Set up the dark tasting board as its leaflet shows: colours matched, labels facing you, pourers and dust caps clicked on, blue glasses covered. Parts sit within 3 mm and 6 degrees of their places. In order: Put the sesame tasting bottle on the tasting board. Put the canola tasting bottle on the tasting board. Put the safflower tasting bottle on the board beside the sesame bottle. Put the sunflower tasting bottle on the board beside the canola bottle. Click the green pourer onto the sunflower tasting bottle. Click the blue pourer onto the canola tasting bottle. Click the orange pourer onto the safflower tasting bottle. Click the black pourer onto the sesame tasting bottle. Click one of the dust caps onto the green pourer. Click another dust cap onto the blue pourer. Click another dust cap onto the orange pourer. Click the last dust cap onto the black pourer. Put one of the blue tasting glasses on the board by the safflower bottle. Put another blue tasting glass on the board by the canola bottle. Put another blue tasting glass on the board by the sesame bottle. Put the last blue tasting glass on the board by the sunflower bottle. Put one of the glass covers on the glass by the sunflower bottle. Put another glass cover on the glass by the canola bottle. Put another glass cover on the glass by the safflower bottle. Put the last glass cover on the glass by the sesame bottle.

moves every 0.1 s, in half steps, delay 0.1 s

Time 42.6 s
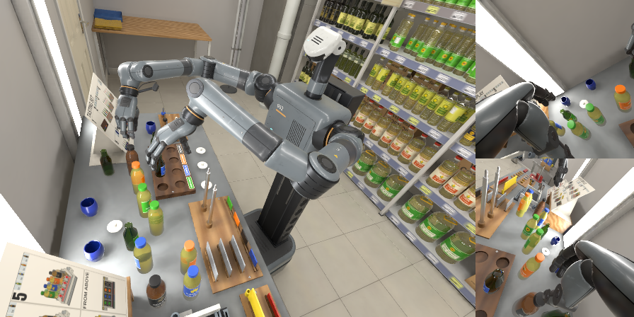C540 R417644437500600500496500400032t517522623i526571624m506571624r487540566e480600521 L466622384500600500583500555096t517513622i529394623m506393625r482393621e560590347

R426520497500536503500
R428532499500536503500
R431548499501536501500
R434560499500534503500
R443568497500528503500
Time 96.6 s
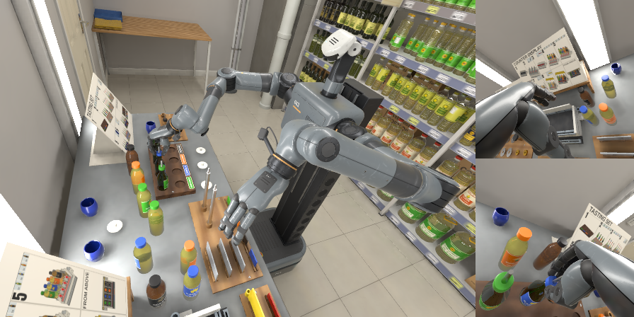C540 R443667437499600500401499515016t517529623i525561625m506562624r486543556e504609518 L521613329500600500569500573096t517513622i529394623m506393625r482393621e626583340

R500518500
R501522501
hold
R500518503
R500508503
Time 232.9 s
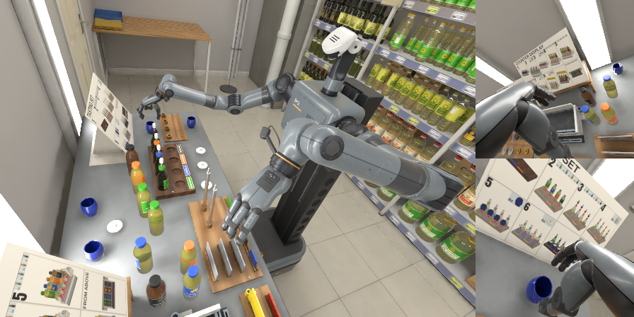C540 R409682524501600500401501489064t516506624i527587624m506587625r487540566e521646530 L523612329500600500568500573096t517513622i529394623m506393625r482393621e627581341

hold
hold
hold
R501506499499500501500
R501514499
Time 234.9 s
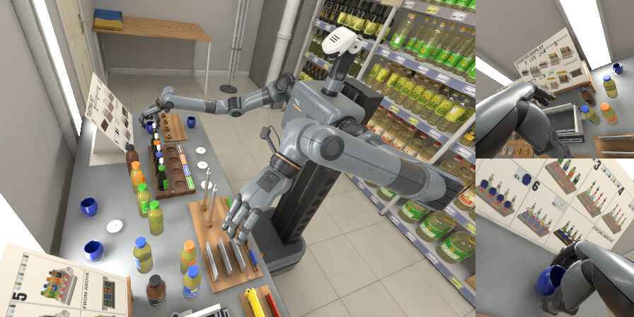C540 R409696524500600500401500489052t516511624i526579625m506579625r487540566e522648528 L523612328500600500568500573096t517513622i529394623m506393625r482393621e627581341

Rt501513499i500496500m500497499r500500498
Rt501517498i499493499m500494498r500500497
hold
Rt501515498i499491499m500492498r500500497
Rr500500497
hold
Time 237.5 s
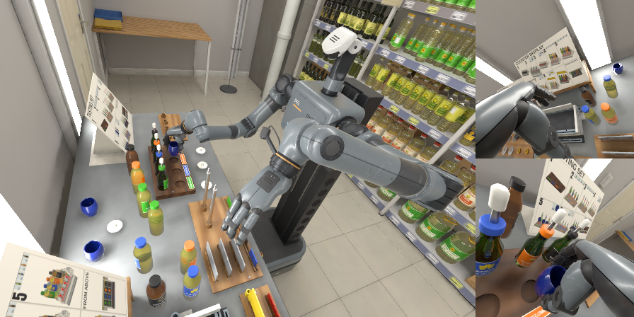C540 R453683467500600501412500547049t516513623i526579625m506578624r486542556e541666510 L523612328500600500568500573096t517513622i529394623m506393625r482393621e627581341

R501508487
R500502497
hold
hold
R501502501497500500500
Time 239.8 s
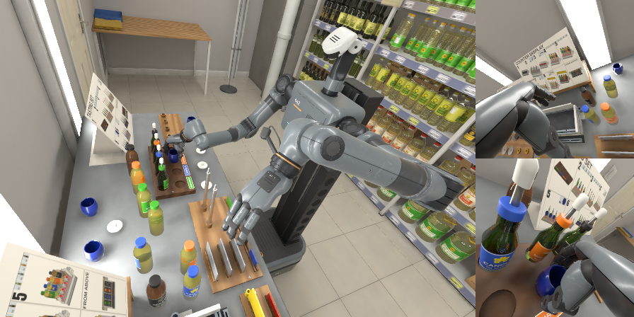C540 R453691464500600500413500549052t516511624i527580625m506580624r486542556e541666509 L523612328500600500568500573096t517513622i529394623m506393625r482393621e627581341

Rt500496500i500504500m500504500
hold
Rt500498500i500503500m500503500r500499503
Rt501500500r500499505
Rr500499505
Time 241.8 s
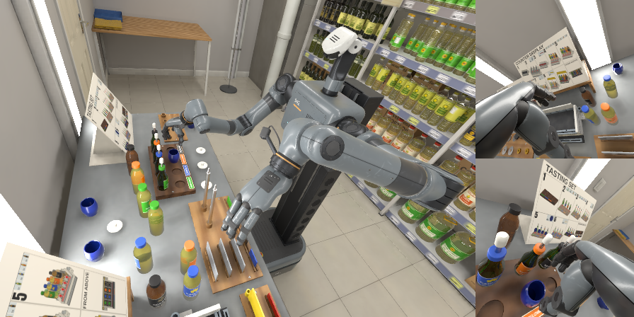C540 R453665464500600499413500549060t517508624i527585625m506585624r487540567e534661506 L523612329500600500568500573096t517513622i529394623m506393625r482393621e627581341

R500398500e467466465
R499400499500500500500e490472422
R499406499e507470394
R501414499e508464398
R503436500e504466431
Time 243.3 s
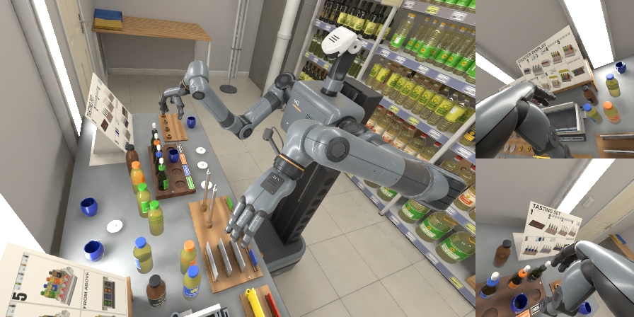C540 R452632460500600499411501546060t517508624i527585625m506585624r487540567e529647478 L526612326500600500566500575096t517513622i529394623m506393625r482393621e629581341

L503502494 B511501551
B513501560
R501500499 B515501567
R500500497 L503500500 B516501572
L501500499 B518501576
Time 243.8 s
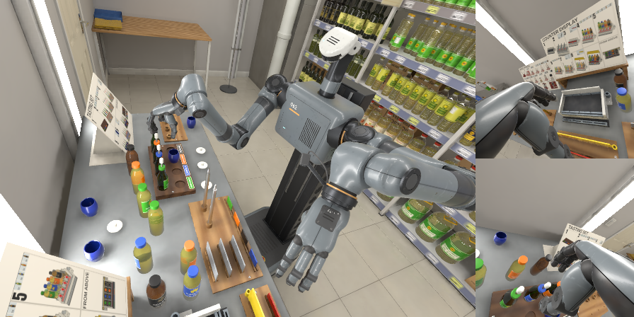C540 R452632421500600499404501527060t517508624i527585625m506585624r487540567e523647458 L552612306500600500549500587096t517513622i529394623m506393625r482393621e648581343

B518501579
B518501580
B517501578
R503498503 B517501575
B516501570
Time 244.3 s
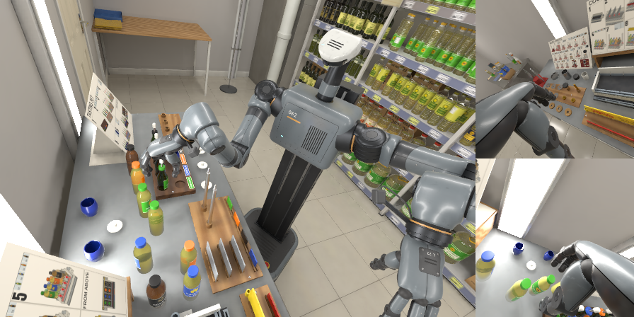C540 R466632366501600500400501495060t517508624i527585625m506585624r487540567e523647421 L598612289500600500519500598096t517513622i529394623m506393625r482393621e680581355

B515501564
R499500501 B513501556
B511501546
L497498503 B508501534
R497500506 B505501522
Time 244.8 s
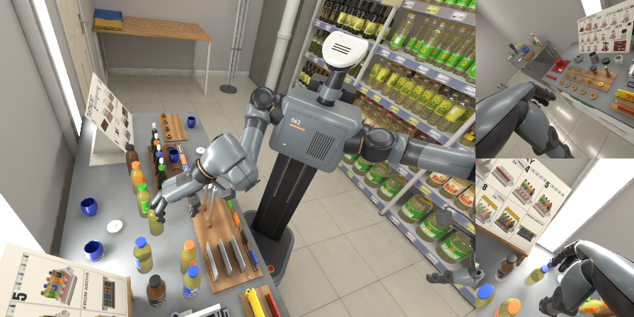C540 R483632337501600500403501477060t517508624i527585625m506585624r487540567e528647402 L626612285500600500500500600096t517513622i529394623m506393625r482393621e694581365

B503500511
R496500504 L496498501
hold
hold
hold
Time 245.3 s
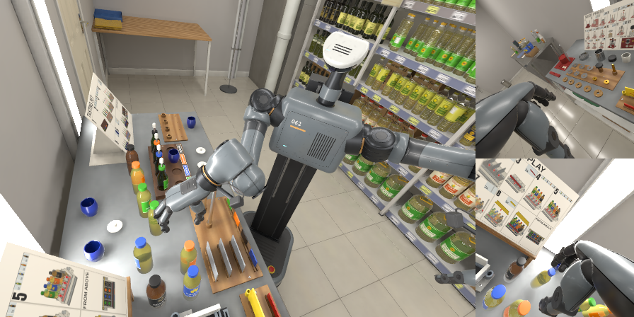C540 R485632334501600500404501474060t517508624i527585625m506585624r487540567e529647398 L630612285500600500497500600096t517513622i529394623m506393625r482393621e696581368

R501496501i500501500m500501500
R500484500t500498500i500502500m500502500e510490490
R497470500e515478482
R489454500500498500500e508468475
R475442500500494500500e494460472
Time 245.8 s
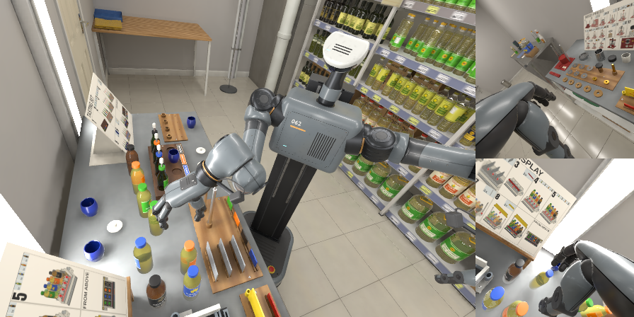C540 R485627334501600500404501473063t517507624i527586625m506586624r487540567e531645396 L630612285500600500497500600096t517513622i529394623m506393625r482393621e696581367

R452442503500488500500e467460479
R431450505500484500500
R421450506500482500500
R418448506499482501500
R415460509499480501500
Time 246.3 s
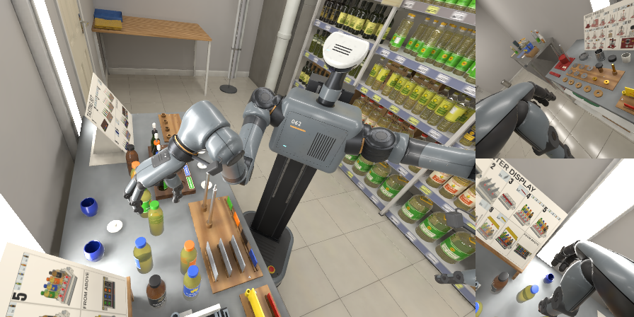C540 R467611334501600500409501460063t517507624i527586625m506587624r487540567e520631390 L630612285500600500497500600096t517513622i529394623m506393625r482393621e696581367

R410478512499478501500
R402494519499476501500
R398506523499474501500
R400512530499474501500e453484519
R401514537499474501500
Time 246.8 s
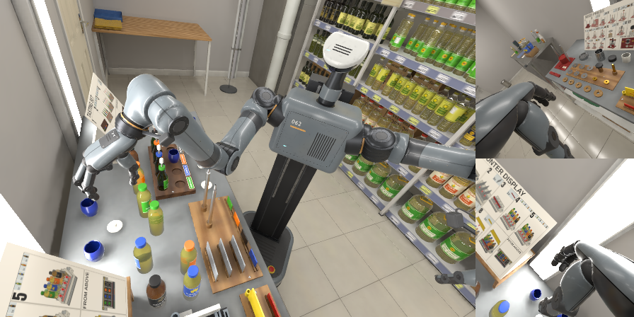C540 R443609338501600500419501442063t517507624i527586625m506587624r487540567e508625393 L630612285500600500497500600096t517513622i529394623m506393625r482393621e696581367

R408514544499472501500
R413516551499474501500
R414518558499474501500
R418520565500474500500
R425520570500474500500
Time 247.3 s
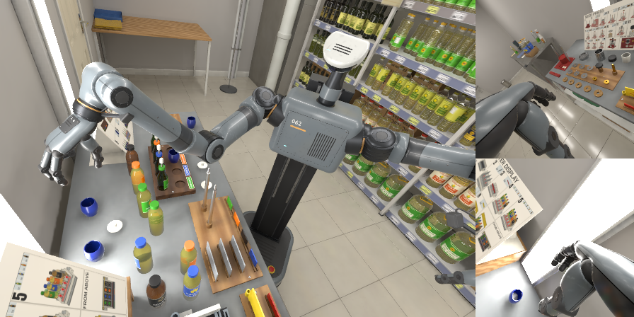C540 R419614352501600500436500423063t517507624i527586625m506587624r487540567e495621400 L630612285500600500497500600096t517513622i529394623m506393625r482393621e696581368

R431522572499476501500
R438532571500478503500
R445546567500480503500
R454558561500482500500
R456568558500484500500
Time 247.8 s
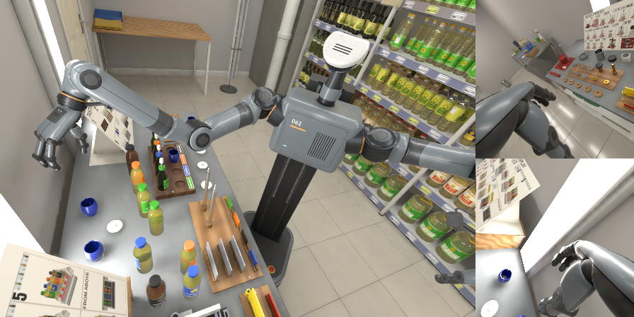C540 R401625372500600500456500410063t517507624i527586625m506587624r487540567e482619413 L630612285500600500497500600096t517513622i529394623m506393625r482393621e696581368

R459566558500484500500
R462562555500484500500
R473564541500488500500
R483568526500494500500
R492558511
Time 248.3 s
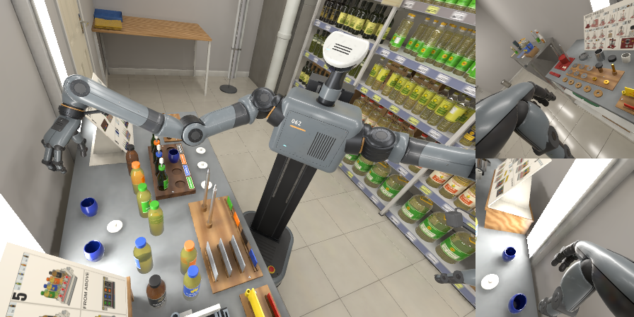C540 R393641384501600500467500406063t517507624i527586625m506587624r487540567e478622421 L630612286500600500497500600096t517513622i529394623m506393625r482393621e696581367

R499540501
R501520499
hold
R501500501
hold
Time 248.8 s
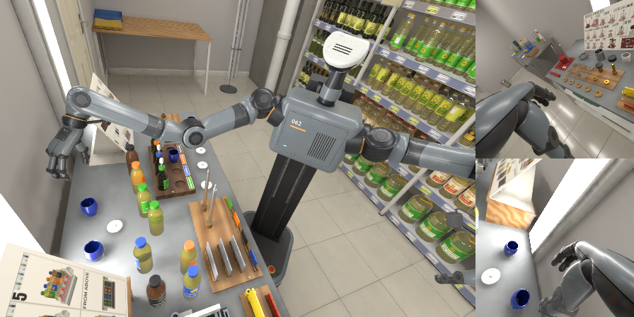C540 R392648384500600500467500406063t517507624i527586625m506587624r487540567e479626423 L630612285500600500497500600096t517513622i529394623m506393625r482393621e696581368

R500502500
R500514500
R501530499
R501552499500498500500
R500572500
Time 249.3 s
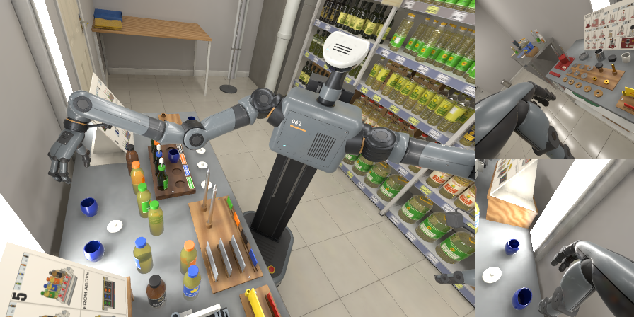C540 R392655384501600500467500406063t517507624i527586625m506587624r487540567e480629424 L630612285500600500497500600096t517513622i529394623m506393625r482393621e696581368

R500586500
R501592499500500503500
R501588499
R501580499
R500560500
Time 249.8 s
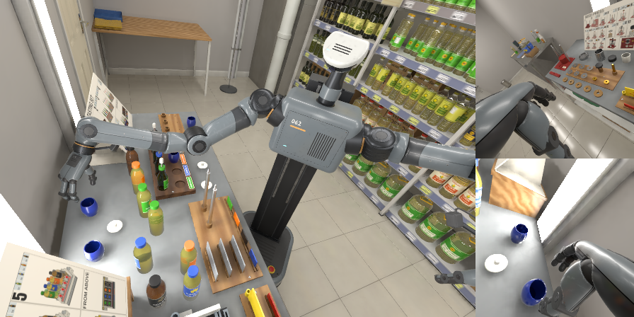C540 R392676384500600500468500405063t517507624i527586625m506587624r487540567e482636426 L630612285500600500497500600096t517513622i529394623m506393625r482393621e696581368

R500538500
R500518500
hold
hold
hold
R500506500
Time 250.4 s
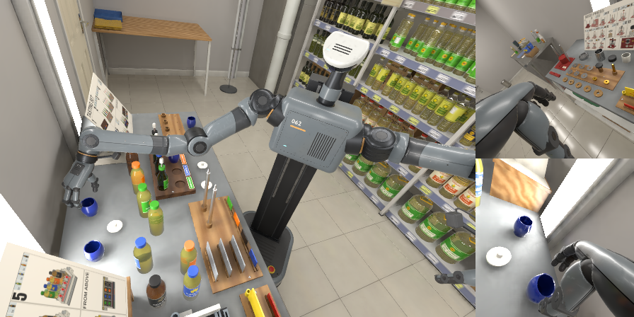C540 R392684384499600500468500405063t517507624i527586625m506587624r487540567e483638427 L630612285500600500497500600096t517513622i529394623m506393625r482393621e696581367

R500512500
R500522500
R500528500499500499500
R500532500
R500528500500500500500
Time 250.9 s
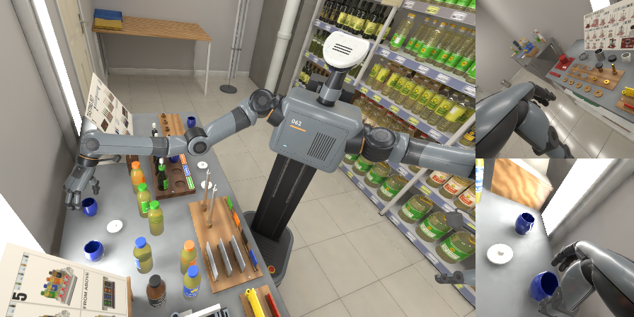C540 R393688384500600500468500405063t517507624i527586625m506587624r487540567e482638428 L630612285500600500497500600096t517513622i529394623m506393625r482393621e696581368

R500526500
R500522500
R500514500
R500510500t500503500i500497500m500497500
Rt500505500i500495500m500495500
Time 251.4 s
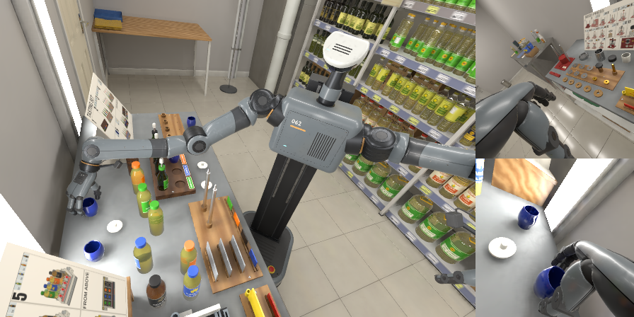C540 R392695384500600500468500405063t517507624i527586625m506587624r487540567e482637428 L630612285500600500497500600096t517513622i529394623m506393625r482393621e696581368

R500504500t500505500
Rt500505500i500495500m500495500
Rt500504500i500495500m500495500
Rt500504500i500495500m500495500
Rt500501500i500499500m500500501
Rt500506500i500498500m500499500r500500499
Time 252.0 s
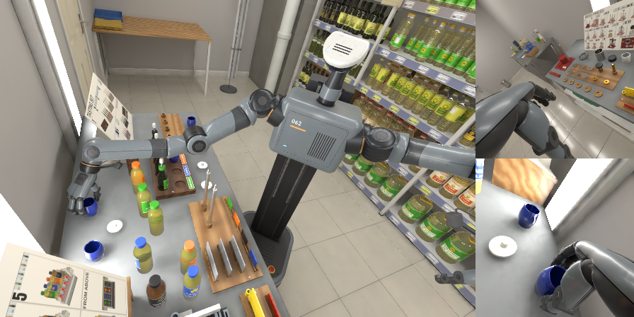C540 R392696384500600500468500405051t517512624i527579625m506580625r487540567e482637428 L630612285500600500497500600096t517513622i529394623m506393625r482393621e696581368

Rt501512499i500496500m500496499r500500497
Rt501516498i500494499m500494498
Rt501514498r500500497
Rt501515498i499491499m500492498r500500497
Rr500500497
Rr500500497
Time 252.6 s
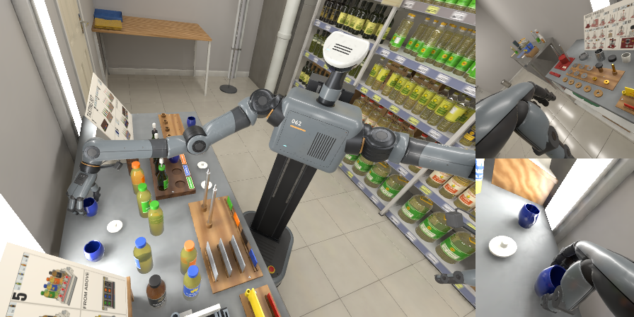C540 R392696384500600500468500405048t517514624i526579625m506579624r487540562e482637428 L630612285500600500497500600096t517513622i529394623m506393625r482393621e696581367

Rr500500497
R500494500
R500482500r500501498
R500458500
R501432501
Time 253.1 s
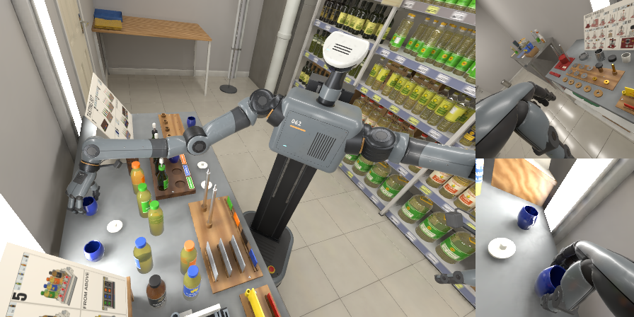C540 R392693384500600500468500405048t517514624i526579625m506579624r487541558e482637428 L630612285500600500497500600096t517513622i529394623m506393625r482393621e696581367

R501412501r500501499
R501402501
R500398500e491476483
R500398500r500501499e490468482
R500400500
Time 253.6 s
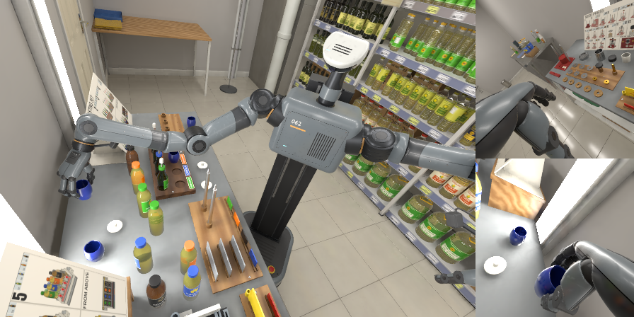C540 R392669384500600500468499405048t517514624i526579625m506579624r487542557e482635426 L630612285500600500497500600096t517513622i529394623m506393625r482393621e696581367

R500398500
R501398501
R501398501
R501398501
R500400500
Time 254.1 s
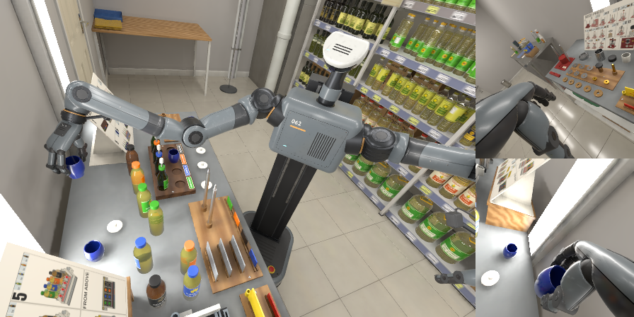C540 R392641384500600500468500405048t517514624i526579625m506579624r486543557e478625423 L630612285500600500497500600096t517513622i529394623m506393625r482393621e696581367

R499402501
R500404503
R501420501
R500444500
R500470500
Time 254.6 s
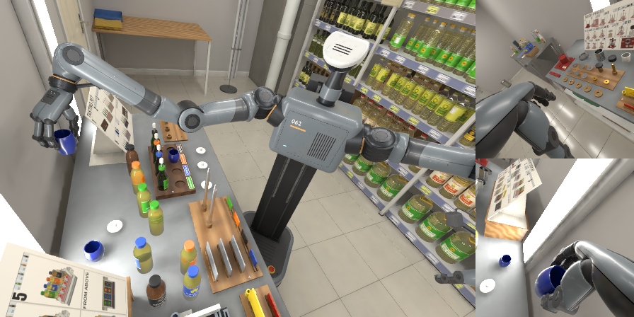C540 R392616384500600500468500405048t517514624i526579625m506579624r486543557e474606422 L630612285500600500497500600096t517513622i529394623m506393625r482393621e696581367

R500488500
hold
hold
hold
B500500498
B500500493
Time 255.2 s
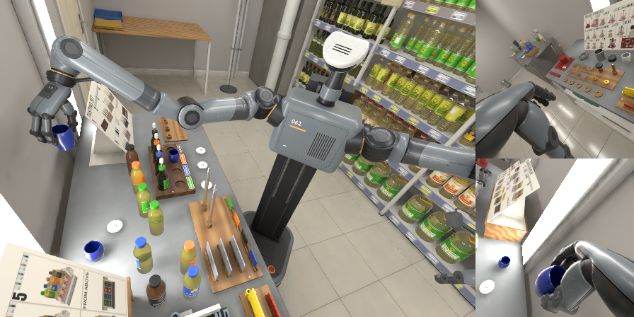C540 R392615384500600500468500405048t517514624i526579625m506579624r486543557e474605422 L630612285500600500497500600096t517513622i529394623m506393625r482393621e696581367

B500500485
B500500475
R499500504 L496498501 B500500467
R497500506 B500500460
B500500454
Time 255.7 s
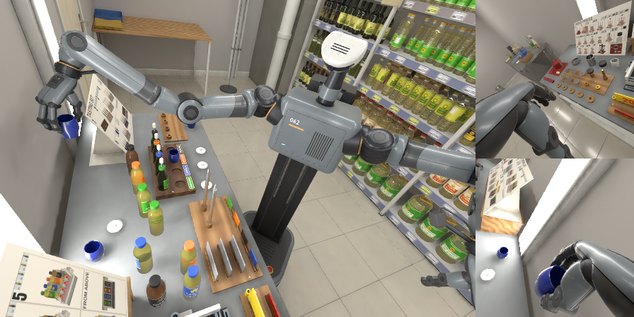C540 R388615401500600500460500408048t517514624i526579625m506579624r486543557e473605431 L617612283500600500505500600096t517513622i529394623m506393625r482393621e691581361

B500500448
L500500500 B500500441
R500498503 B500500435
L499500501 B500500430
R500500503 B500500426
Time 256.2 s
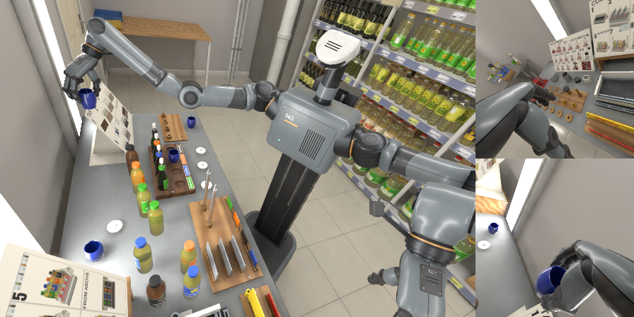C540 R382615447500600500442500419048t517514624i526579625m506579624r486543557e471605457 L580612283500600500526500596096t517513622i529394623m506393625r482393621e670581344

B500500423
R501500501 B500500419
R501498501500502500500 L501498501 B500500416
L500498503 B500500416
B500500416
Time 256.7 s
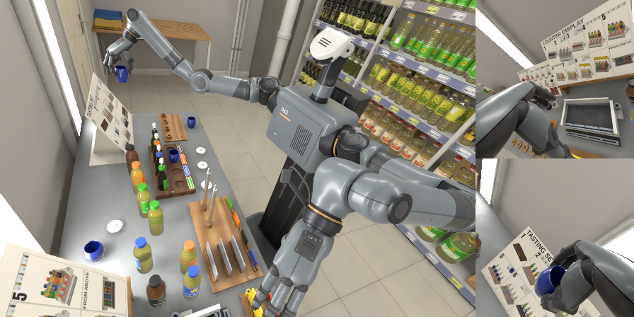C540 R392615518500600500418500443048t517514624i526579625m506579624r486543557e480605501 L526612299500600500556500583096t517513622i529394623m506393625r482393621e628581326

B500500416
R503498500 L501500499 B500500416
B500500417
B500500421
B500500425
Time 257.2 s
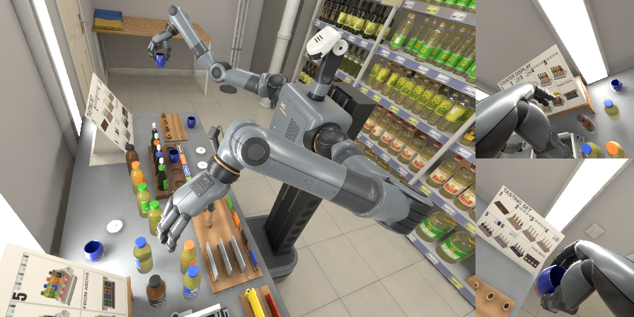C540 R418615573500600500405500468048t517514624i526579625m506579624r486543557e496605529 L486612325500600500577500564096t517513622i529394623m506393625r482393621e596581323

B500500429
B500500433
B500500439
R499498499 L503500497 B500500446
B500500452
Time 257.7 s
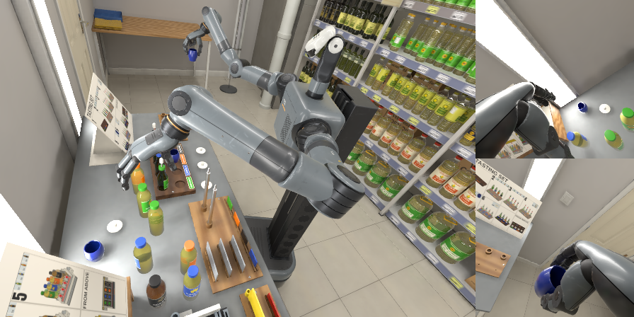C540 R454615614500600500400500492048t517514624i526579625m506579624r486543557e520605553 L458612357500600500590500543096t517513622i529394623m506393625r482393621e562581328

R500498497 B500500459
B500500466
R499498496 B500500473
B500500481
R499498499500498500500 L501500496 B500500489
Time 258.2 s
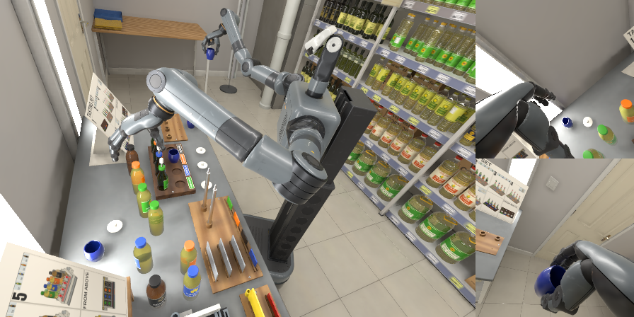C540 R477615632500600500400500506048t517514624i526579625m506579624r486543557e535605563 L447612377500600500595500530096t517513622i529394623m506393625r482393621e545581335

R497498497
R499498496
hold
hold
hold
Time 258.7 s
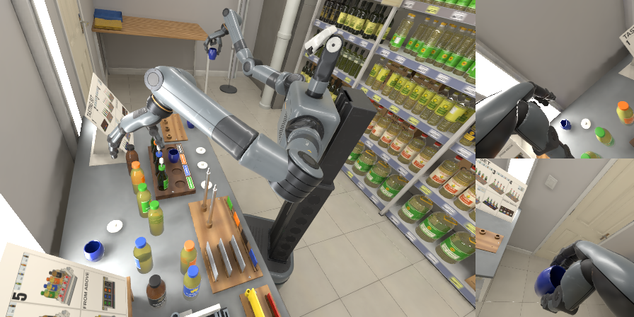C540 R479615633500600500400500506048t517514624i526579625m506579624r486543557e538605564 L446612378500600500596500529096t517513622i529394623m506393625r482393621e543581336

hold
R499502484500498500500
R496508465500494500500
R494516438500490500500
R491520415500486500500
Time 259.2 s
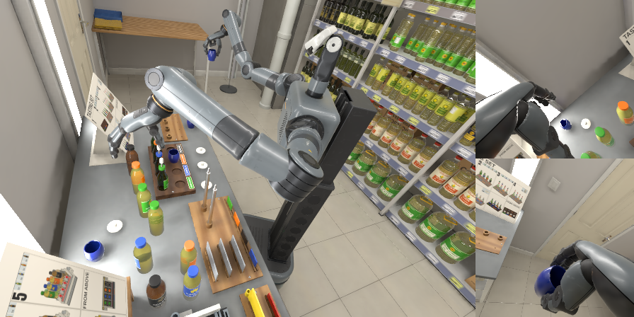C540 R478616628499600500400499503048t517514624i526579625m506579624r486543557e536609563 L446612378500600500596500529096t517513622i529394623m506393625r482393621e543581336

R490526402500482500500
R491528398499482499500
R491526398499482499500e507572467
R490526397499482499500e542578497
R491530395499482499500e552574504
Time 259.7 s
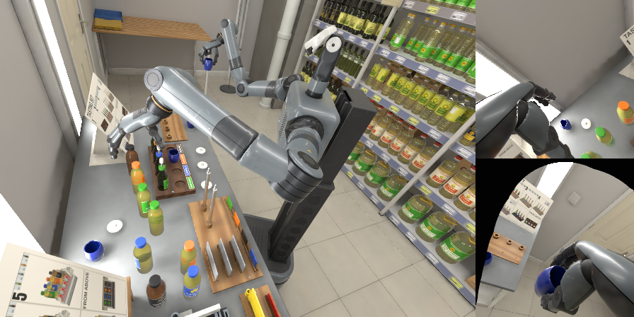C540 R475623602499600501401499488048t517514624i526579625m506579624r486543557e533629551 L446612378500600500596500529096t517513622i529394623m506393625r482393621e543581336

R491532395497482497500e545560500
R490532394496480499500e542550500
R490530394497480500500e547542504
R488530395497482500500e548534511
R490530397497482500500e548524517
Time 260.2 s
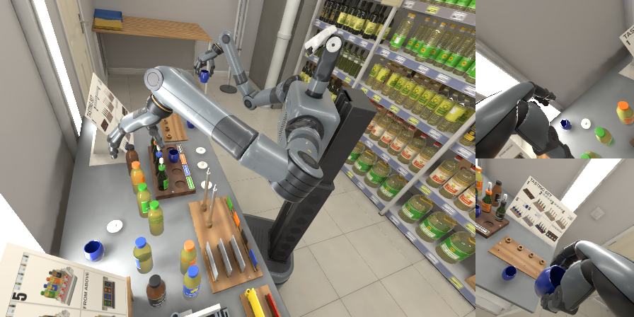C540 R473631574499600501404500471048t517514624i526579625m506579624r486543557e546646552 L446612378500600500596500529096t517513622i529394623m506393625r482393621e543581336

R491532398499482499500e547516521
R490532397499482499500e544504527
R490534397497482500500e537498525
R491534395497482500500e518506507
R491536395497482500500
